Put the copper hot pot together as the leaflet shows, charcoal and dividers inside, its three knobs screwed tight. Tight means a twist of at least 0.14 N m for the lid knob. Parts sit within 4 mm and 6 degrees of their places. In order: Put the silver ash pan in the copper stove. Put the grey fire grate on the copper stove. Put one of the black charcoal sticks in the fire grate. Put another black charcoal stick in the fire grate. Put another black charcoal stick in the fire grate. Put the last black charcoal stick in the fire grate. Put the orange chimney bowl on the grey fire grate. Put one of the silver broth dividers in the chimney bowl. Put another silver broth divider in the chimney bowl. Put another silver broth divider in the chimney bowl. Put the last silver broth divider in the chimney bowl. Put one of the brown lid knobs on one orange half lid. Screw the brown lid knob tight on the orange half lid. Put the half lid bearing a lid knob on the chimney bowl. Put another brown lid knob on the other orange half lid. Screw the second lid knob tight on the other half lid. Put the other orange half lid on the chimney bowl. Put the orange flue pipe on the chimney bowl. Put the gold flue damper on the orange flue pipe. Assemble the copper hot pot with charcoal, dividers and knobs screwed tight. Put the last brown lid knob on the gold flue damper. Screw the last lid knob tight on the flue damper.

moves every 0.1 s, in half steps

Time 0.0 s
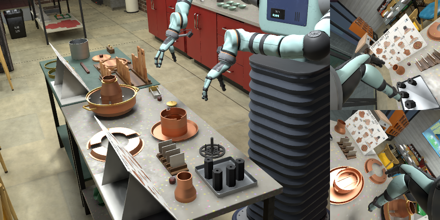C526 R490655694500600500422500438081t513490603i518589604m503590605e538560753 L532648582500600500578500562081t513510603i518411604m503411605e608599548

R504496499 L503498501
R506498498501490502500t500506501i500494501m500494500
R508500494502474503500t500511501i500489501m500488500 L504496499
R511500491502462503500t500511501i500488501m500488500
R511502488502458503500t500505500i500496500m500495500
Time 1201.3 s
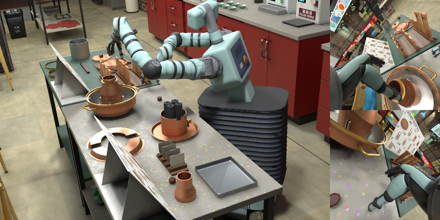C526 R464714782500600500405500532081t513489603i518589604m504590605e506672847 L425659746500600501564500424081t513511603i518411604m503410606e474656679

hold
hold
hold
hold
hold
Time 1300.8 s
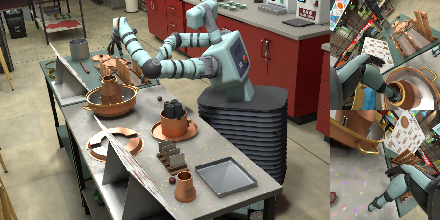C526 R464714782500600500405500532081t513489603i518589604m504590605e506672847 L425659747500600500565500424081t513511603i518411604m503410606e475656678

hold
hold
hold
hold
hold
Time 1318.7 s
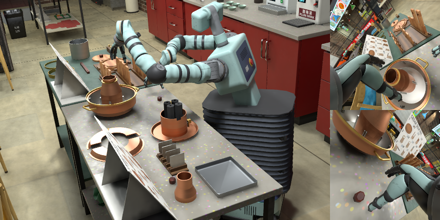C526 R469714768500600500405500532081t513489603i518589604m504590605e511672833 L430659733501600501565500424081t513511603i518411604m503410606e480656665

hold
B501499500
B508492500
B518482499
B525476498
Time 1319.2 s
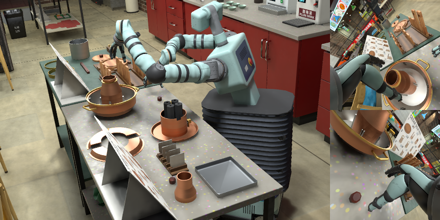C526 R467714772500600501405500532081t513489603i518589604m504590605e509672839 L429659736500600501565501424081t513511603i518411604m503410606e477656670

B524477498
B516484499
hold
hold
hold
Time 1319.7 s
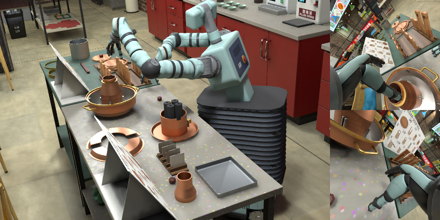C526 R463714784500600499405500532081t513489603i518589604m504590605e506672848 L424659749500600500564500424081t513511603i518411604m503410606e474656679

hold
hold
hold
hold
hold
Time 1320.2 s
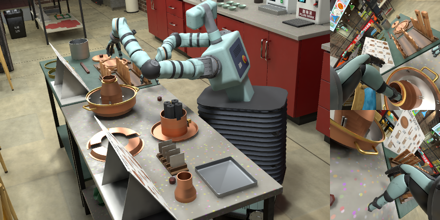C526 R463714783500600500405500532081t513489603i518589604m504590605e506672848 L424660748501600500564500424081t513511603i518411604m503410606e473656679

hold
hold
hold
hold
hold
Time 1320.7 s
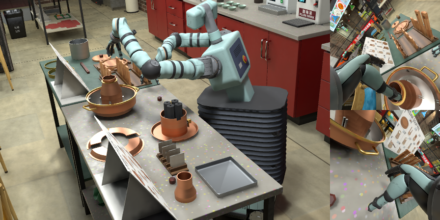C526 R463714783500600500405500532081t513489603i518589604m504590605e506672848 L424660748501600500564500424081t513511603i518411604m503410606e473656679

hold
hold
hold
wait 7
B499501500
B491509500
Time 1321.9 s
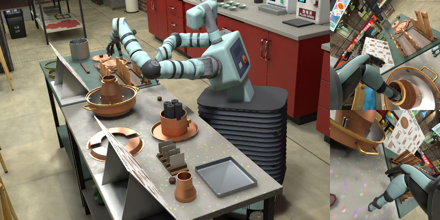C526 R463714783500600500405500532081t513489603i518589604m504590605e506672847 L424660747501600500565500424081t513511603i518411604m503410606e474656679

B481519501
B475524501
B476523501
B484515501
hold
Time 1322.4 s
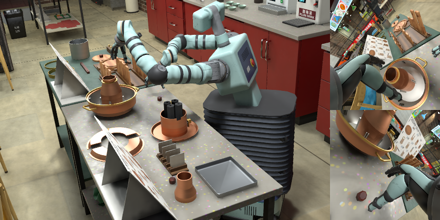C526 R470713766500600501405499532081t513489603i518589604m504590605e511672833 L431659731500600501565501424081t513511603i518411604m503410606e480656665

hold
hold
hold
hold
hold
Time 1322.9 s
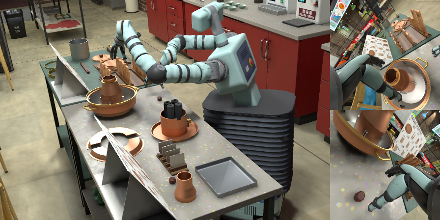C526 R469714768500600500405500532081t513489603i518589604m504590605e511672833 L430659732500600501565500424081t513511603i518411604m503410606e480656665

hold
hold
hold
hold
hold
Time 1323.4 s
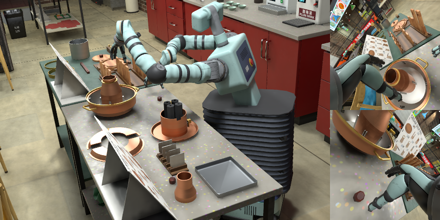C526 R469714768500600500405500532081t513489603i518589604m504590605e511672833 L430659733501600501565500424081t513511603i518411604m503410606e480656665

hold
hold
B505495500
B515485499
B523477499
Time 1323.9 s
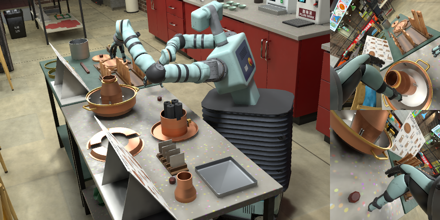C526 R467714773500600501405500532081t513489603i518589604m504590605e510672838 L428659737500600501565501424081t513511603i518411604m503410606e478656669

B524475499
B518481499
hold
hold
hold
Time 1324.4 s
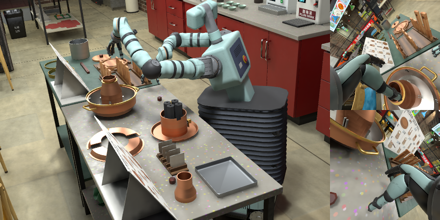C526 R464714782500600500405500532081t513489603i518589604m504590605e506672847 L425659747500600501565501424081t513511603i518411604m503410606e474656679

hold
hold
hold
hold
hold
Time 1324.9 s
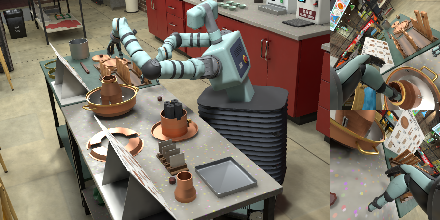C526 R464714783500600500405500532081t513489603i518589604m504590605e506672847 L425660748501600500564500424081t513511603i518411604m503410606e474656679

hold
hold
hold
hold
hold
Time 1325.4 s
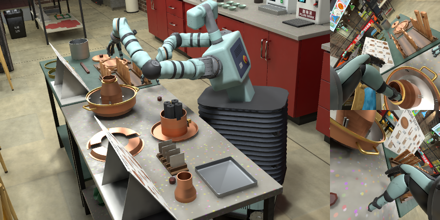C526 R464714783500600500405500532081t513489603i518589604m504590605e506672847 L425660747501600500564500424081t513511603i518411604m503410606e474656679

hold
hold
hold
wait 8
B495504500
B486513499
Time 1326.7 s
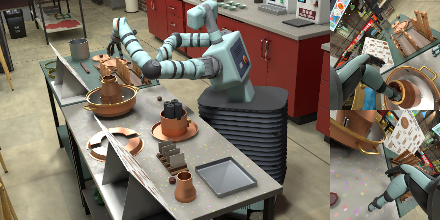C526 R464715782500600499405500532081t513489603i518589604m504590605e507672846 L425660747501600500564500424081t513511603i518411604m503410606e475656678

B477521499
B474523499
B480519499
B490509500
hold
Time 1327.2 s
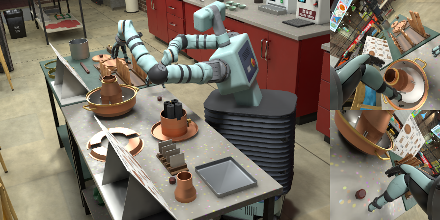C526 R471713768500600501405499532081t513489603i518589604m504590605e513672834 L432659732500600501564501423081t513511603i518411604m503410606e480656666

hold
hold
hold
hold
hold
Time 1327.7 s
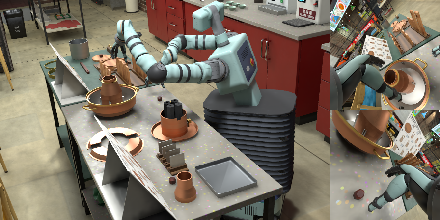C526 R471714769500600500405500532081t513489603i518589604m504590605e513672834 L431659734500600501564500423081t513511603i518411604m503410606e480656665

hold
hold
hold
hold
hold
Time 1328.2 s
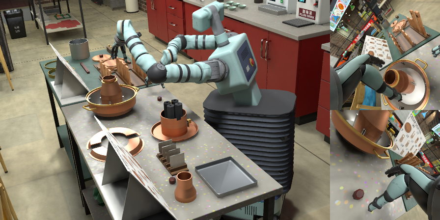C526 R470714769500600500405500533081t513489603i518589604m504590605e513672834 L431659734501600501564500423081t513511603i518411604m503410606e480656666

hold
B501499500
B509492500
B519482501
B524477501
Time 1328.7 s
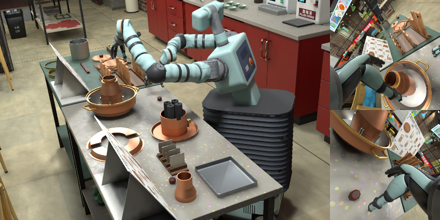C526 R468714773500600501405500532081t513489603i518589604m504590605e511672839 L429659738500600501564501424081t513511603i518411604m503410606e478656671

B522479500
B513487500
hold
hold
hold
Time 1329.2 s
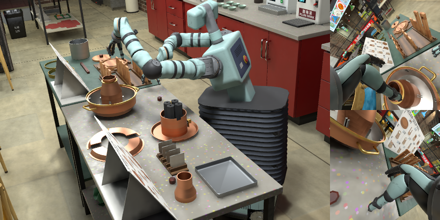C526 R465714783500600500405500532081t513489603i518589604m504590605e507672847 L426659747500600500564500424081t513511603i518411604m503410606e475656678

hold
hold
hold
hold
hold
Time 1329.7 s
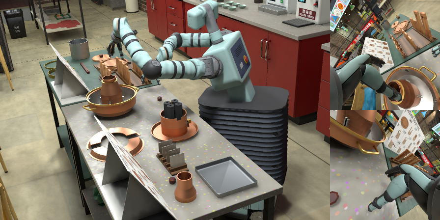C526 R465714782500600500405500532081t513489603i518589604m504590605e507672847 L425660747501600500564500423081t513511603i518411604m503410606e475656679

hold
hold
hold
hold
hold
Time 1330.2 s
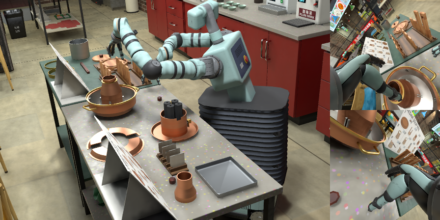C526 R465714782500600500405500532081t513489603i518589604m504590605e507672847 L425660747501600500564500424081t513511603i518411604m503410606e475656679

hold
hold
hold
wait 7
B497503500
B489512499
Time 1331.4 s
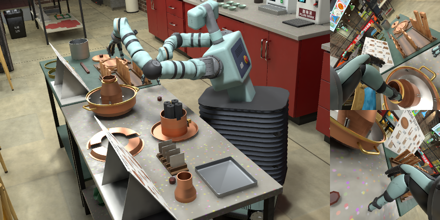C526 R465714782500600500405500532081t513489603i518589604m504590605e507672846 L426660747501600500564500424081t513511603i518411604m503410606e475656678

B481522498
B478526498
B481521499
B490511499
hold
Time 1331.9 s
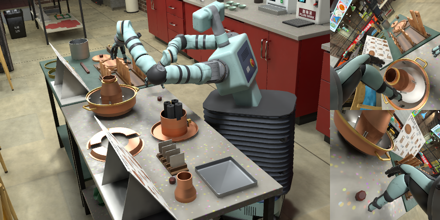C526 R470714767500600501406499533081t513489603i518589604m504590605e512672834 L431659732500600502564501423081t513511603i518411604m503410606e479656666

hold
hold
hold
hold
hold
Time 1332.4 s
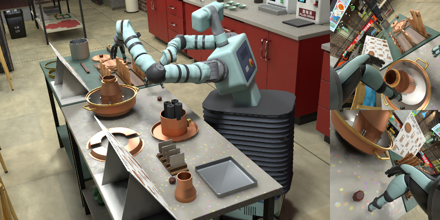C526 R470714769500600500406500533081t513489603i518589604m504590605e512672833 L430659734500600501564500423081t513511603i518411604m503410606e479656665

hold
hold
R503496501 L503496501
hold
B502498501
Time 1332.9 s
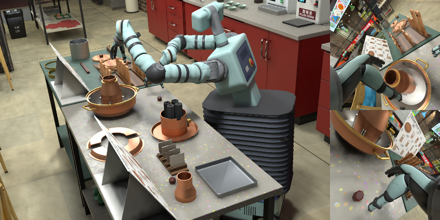C526 R469714769500600500406500533081t513489603i518589604m504590605e512672834 L430660734501600501564500423081t513511603i518411604m503410606e479656665

B510491501
B520481502
B526476503
B524478503
B514486502
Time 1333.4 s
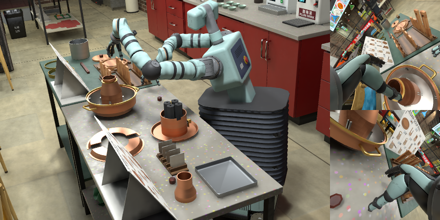C526 R463715782500600499405501532081t513489603i518589604m504590605e506673846 L424660747501600500565499424081t513511603i518411604m503410606e474656678

hold
hold
hold
hold
hold
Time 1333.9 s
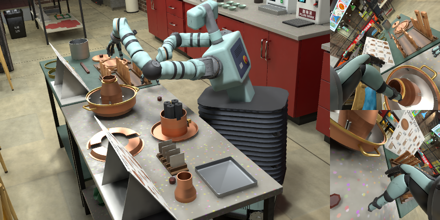C526 R463714781500600500405500532081t513489603i518589604m504590605e505672847 L424659746500600501565500424081t513511603i518411604m503410606e474656678

hold
hold
hold
hold
hold
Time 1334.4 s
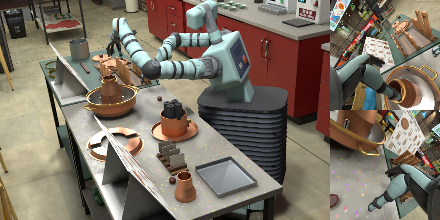C526 R463714782500600500405500532081t513489603i518589604m504590605e505672847 L424659746500600501565500424081t513511603i518411604m503410606e474656678

hold
hold
hold
hold
hold
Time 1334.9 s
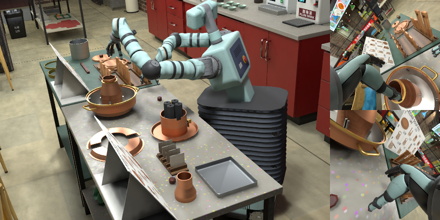C526 R463714782500600500405500532081t513489603i518589604m504590605e505672847 L424660746501600501565500424081t513511603i518411604m503410606e474656678

hold
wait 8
B497503500
B487510499
B477519498
B473523498
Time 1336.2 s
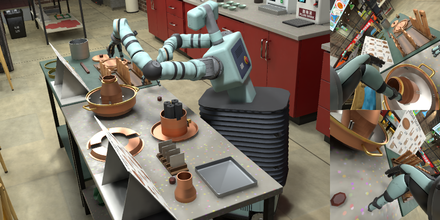C526 R465715779501600499405501532081t513489603i518589604m504590605e509672841 L426660744501600500565499424081t513511603i518411604m503410606e477656672

B477519498
B487510499
hold
hold
hold
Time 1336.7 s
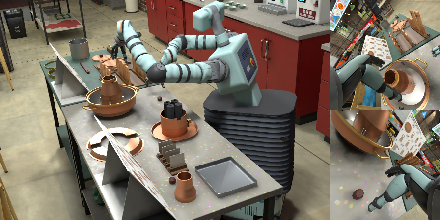C526 R470714770500600500405500533081t513489603i518589604m504590605e513673835 L431660735501600500564500423081t513511603i518411604m503410606e480656667

hold
hold
hold
hold
hold
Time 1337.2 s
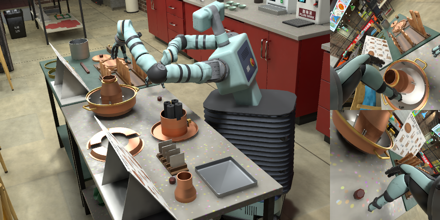C526 R470714769500600500405500533081t513489603i518589604m504590605e513672834 L431659734501600501564500423081t513511603i518411604m503410606e480656666

hold
hold
L504496499
hold
B501499500
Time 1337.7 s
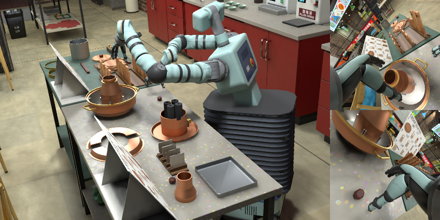C526 R470714769500600500405500533081t513489603i518589604m504590605e513672834 L431660734501600501564500423081t513511603i518411604m503410606e480656666

B508493501
B519484502
B526477502
B525477502
B517484501
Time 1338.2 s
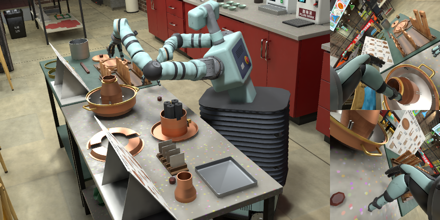C526 R465714780500600500405500532081t513489603i518589604m504590605e507673846 L426660744501600500565500424081t513511603i518411604m503410606e475656677

hold
hold
hold
hold
hold
